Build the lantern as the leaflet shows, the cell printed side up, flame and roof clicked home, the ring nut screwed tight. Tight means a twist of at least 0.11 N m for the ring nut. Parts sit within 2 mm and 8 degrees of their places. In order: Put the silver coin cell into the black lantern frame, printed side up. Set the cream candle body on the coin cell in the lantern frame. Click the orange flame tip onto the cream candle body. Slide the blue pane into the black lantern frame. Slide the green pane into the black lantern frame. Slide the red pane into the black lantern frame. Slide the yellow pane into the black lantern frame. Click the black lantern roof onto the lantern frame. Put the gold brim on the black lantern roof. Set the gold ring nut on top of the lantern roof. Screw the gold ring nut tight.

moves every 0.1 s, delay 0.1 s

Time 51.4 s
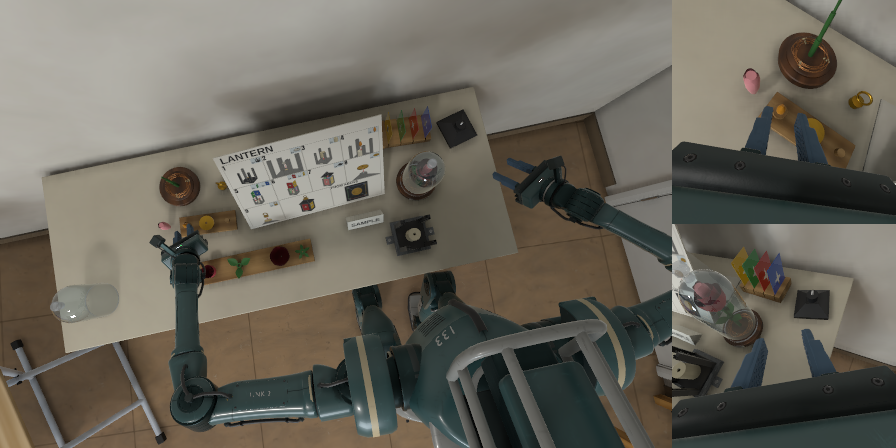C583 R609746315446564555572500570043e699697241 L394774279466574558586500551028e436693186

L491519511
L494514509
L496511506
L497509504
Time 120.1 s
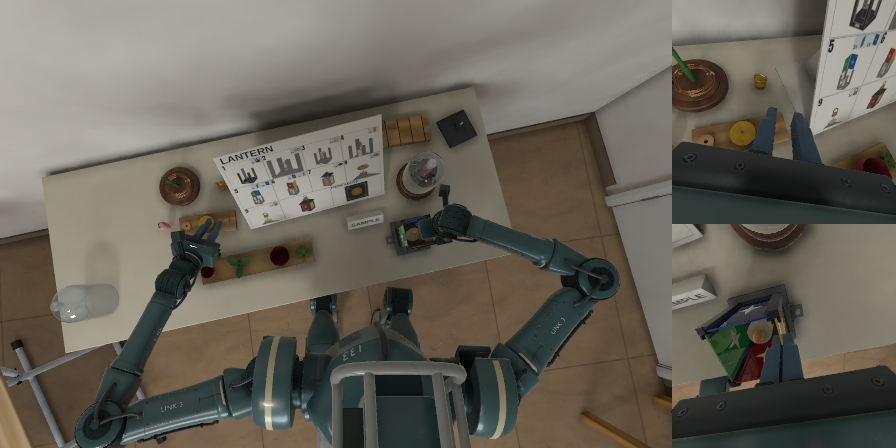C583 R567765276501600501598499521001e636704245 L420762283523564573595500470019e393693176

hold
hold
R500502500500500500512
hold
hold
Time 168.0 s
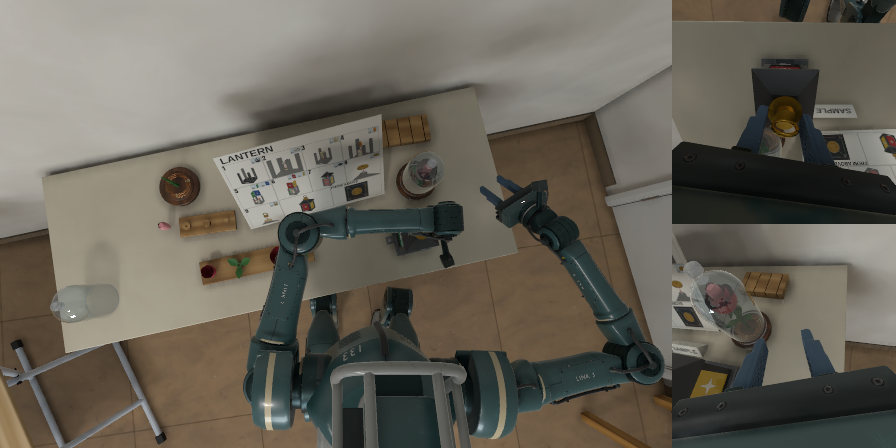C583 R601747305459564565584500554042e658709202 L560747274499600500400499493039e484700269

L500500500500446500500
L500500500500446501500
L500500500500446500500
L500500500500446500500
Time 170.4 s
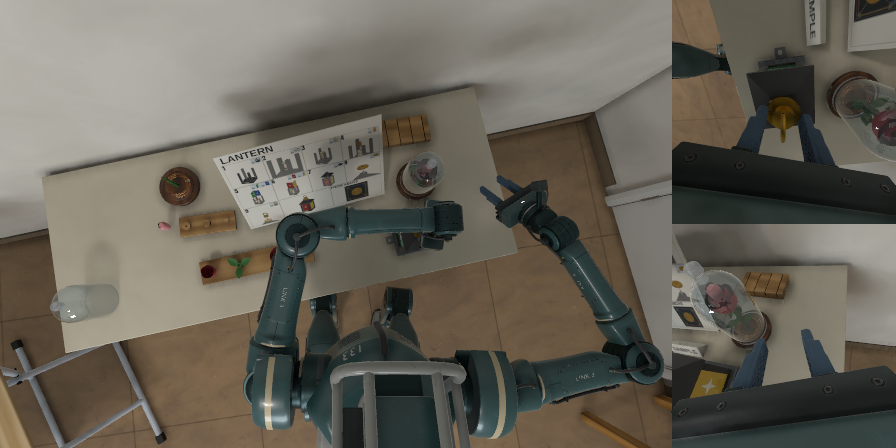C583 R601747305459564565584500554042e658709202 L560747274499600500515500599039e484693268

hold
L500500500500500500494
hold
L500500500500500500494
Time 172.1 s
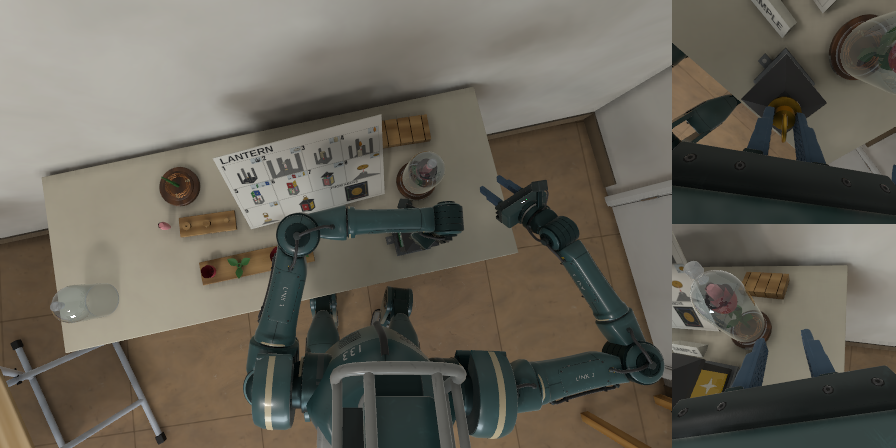C583 R601747305459564565584500554042e658709202 L559747274499600500577501564025e484694268

L500501501500554499500
L500501501501555499500
L500501500501555499500
L501501500501554499500
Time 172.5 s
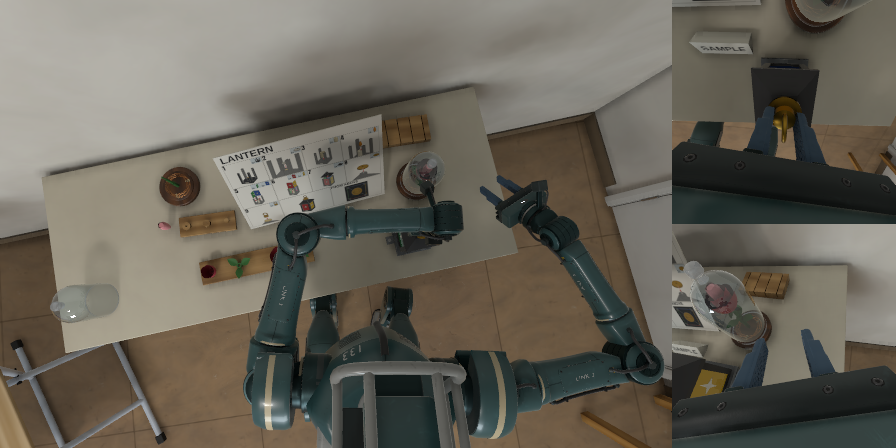C583 R601747305459564565584500554042e658709202 L559747274499600500599501489025e484696268

L501501501500554499500
L501500501500554499500
L501501500500554499500
L501501500500554499500
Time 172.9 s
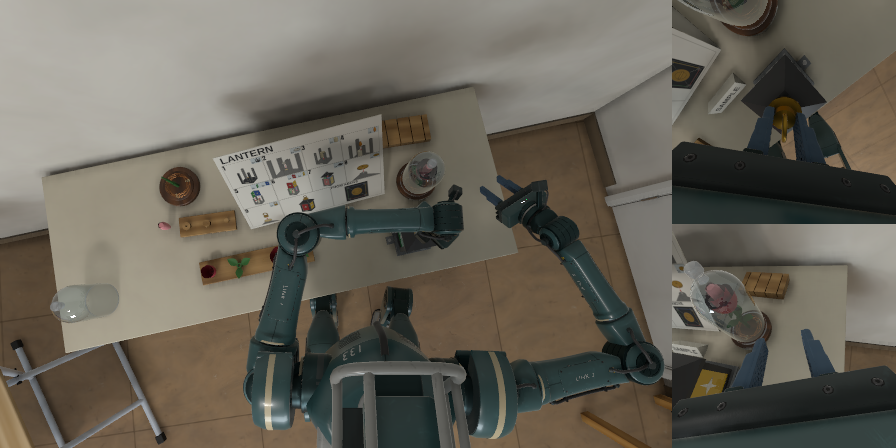C583 R601747305459564565584500554042e658709202 L559747274499600500562501422025e484698268

L500501500500555499500
L500501500500554499500
L500501500500554499500
L501500500500554500500
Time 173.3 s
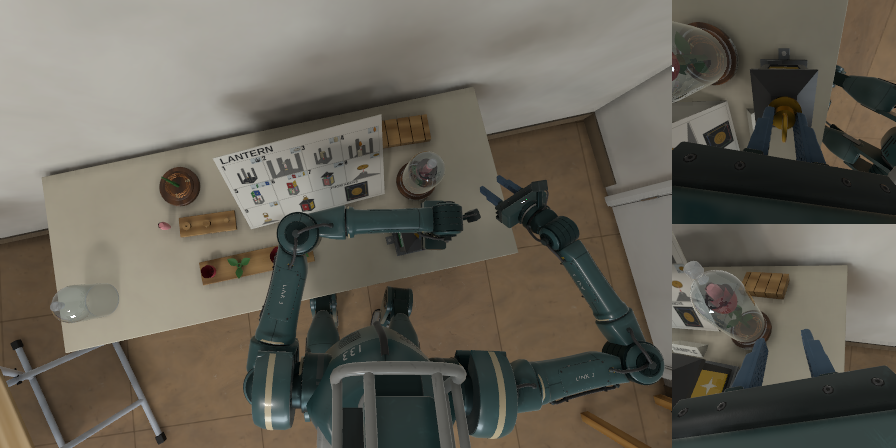C583 R601747305459564565584500554042e658709202 L559748274499600500488500401025e484699269

L501500500500554500500
L500500500500555499500
L500500500500555499500
L500500500500554499500
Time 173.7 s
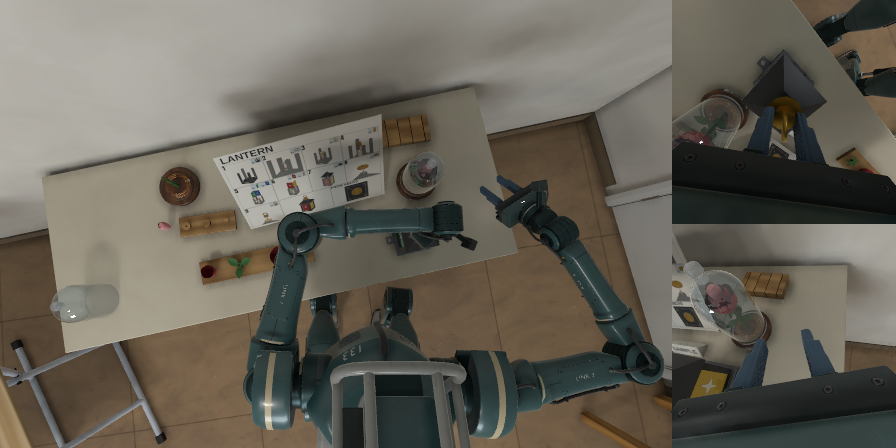C583 R601747305459564565584500554042e658709202 L559748274499600500427499432025e484700269

L501500500500554499500
L501500500500554499500
L500500500501554499500
L500500500501554499500
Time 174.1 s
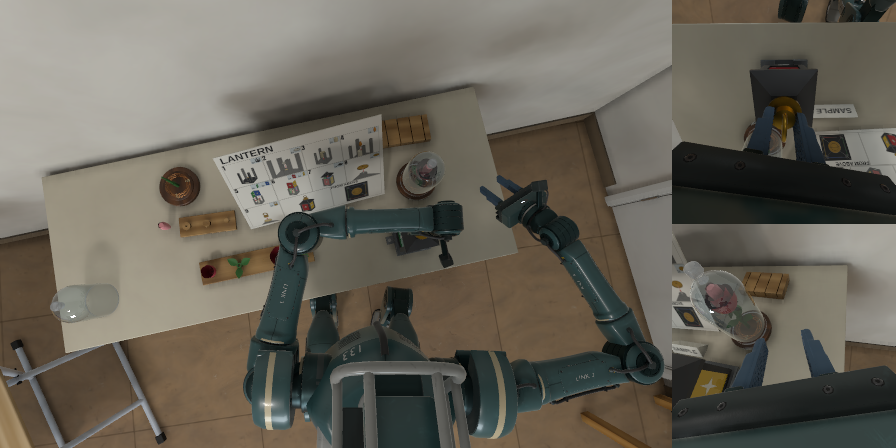C583 R601747305459564565584500554042e658709202 L559748274499600500401499514025e484701269

L500500500500555499500
L500500500500555500500
L500500500500552500500
L500500500500540500500
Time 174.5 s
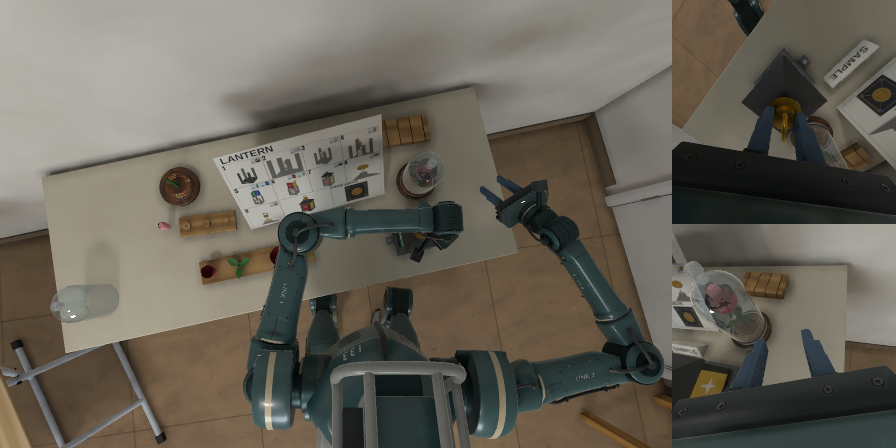C583 R601747305459564565584500554042e658709202 L559748274499600500434499575025e484701269

L500500500500525500500
L500500500500512500500
hold
L500500500500501499500
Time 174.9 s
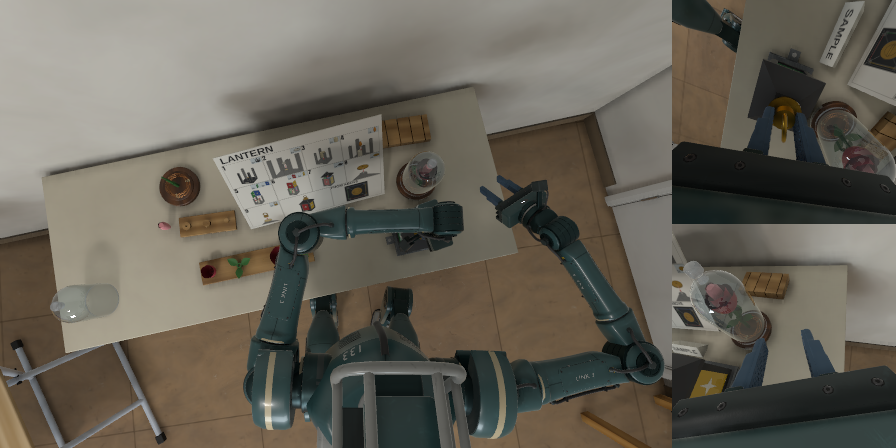C583 R601747305459564565584500554042e658709202 L559748274499600500470500595025e484701269

hold
hold
L500500500500500500514
hold
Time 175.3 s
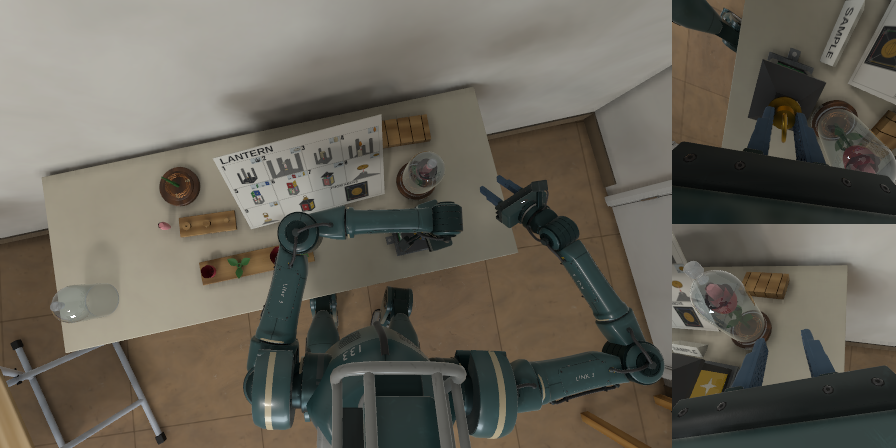C583 R601747305459564565584500554042e658709202 L559748274500600500471500596025e484702269

hold
hold
L500500500500498500500
L500500501500492500500
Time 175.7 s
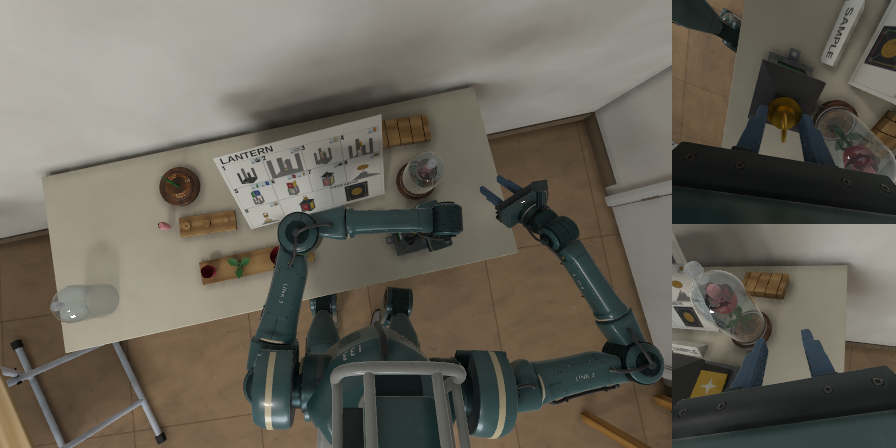C583 R601747305459564565584500554042e658709202 L559748274499600500471500596039e484702269

L500500501500483500500
L500500500500467500500
L500500499499453500500
L500500500499446500500
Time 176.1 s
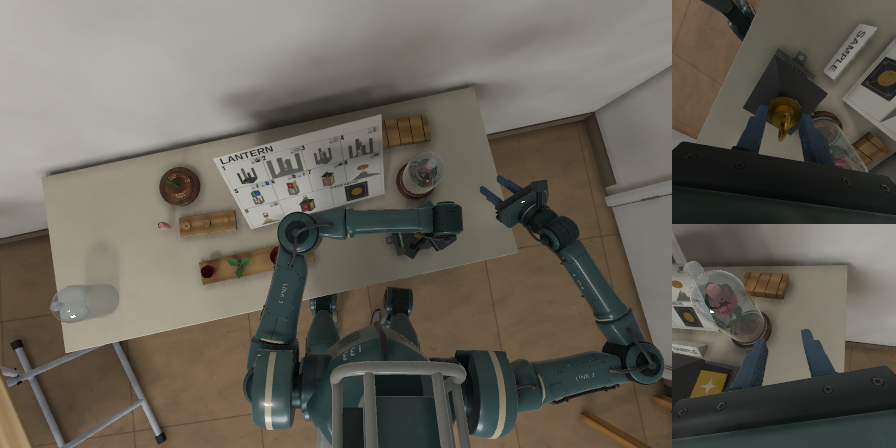C583 R601747305459564565584500554042e658709202 L559748274500600500439499579039e484701269

L500500501500445501500
L500500500500445501500
L500500499499445500500
L500500500499445500500
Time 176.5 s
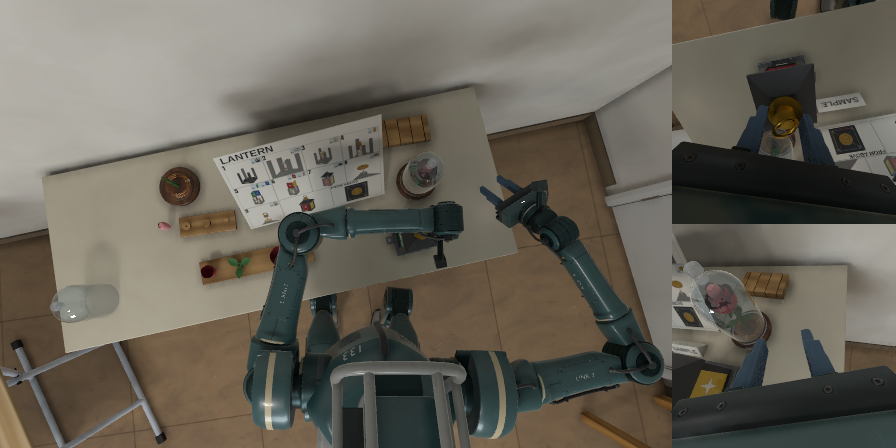C583 R601747305459564565584500554042e658709202 L560748275499600500402499521039e484700269

L500500500500445500500
L500500500500445500500
L500500500500445500500
L500500500500445501500
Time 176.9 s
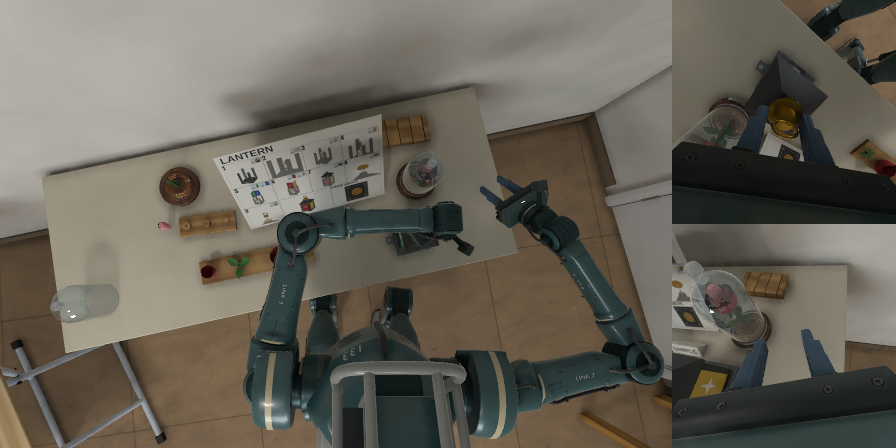C583 R601747305459564565584500554042e658709202 L559748274500600500423500436039e484699269

L500500500499445501500
L500500500499445500500
L500500500500445500500e498500500
Re501497500 L500500500500445500500
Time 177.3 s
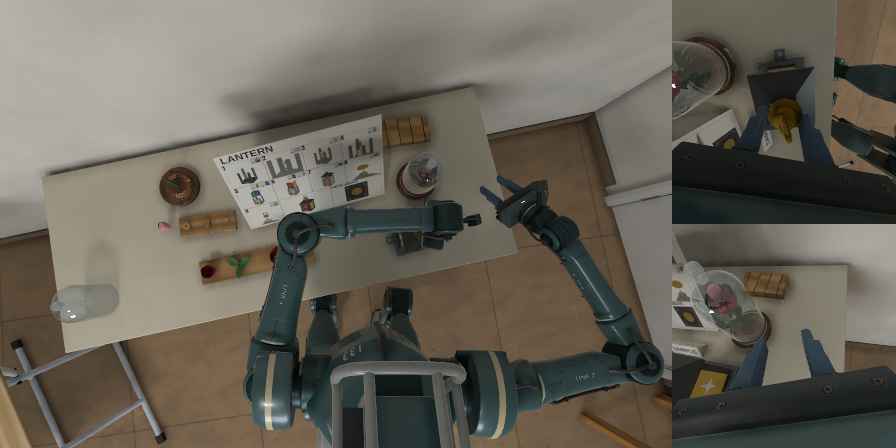C583 R601747305459564565584500554042e658709202 L560748275499600500483500401039e484698268

L500500500500448501500
L499500500500460501500
L500500500500474500500
L500500500500487500500
